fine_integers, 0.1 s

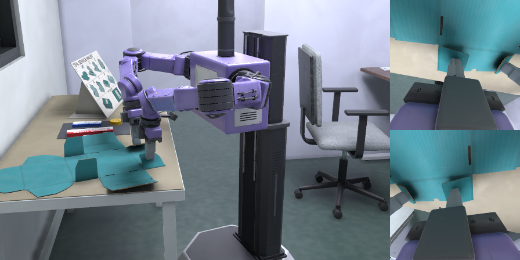R 380 -87 36, -1 20 -98, 3 -98 -20, 0. L 375 72 35, 1 -20 -98, 4 -98 20, 0. Base. Camera 758 1451 585, -35 -88 -31, -93 38 -2
38005,-8714,3590,-29400,-529,109,0,37477,7196,3546,29368,536,33,0,0,0,0

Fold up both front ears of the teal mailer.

37929,-8187,2077,-29359,-528,92,0,37480,6620,2032,29305,535,98,500,0,0,1
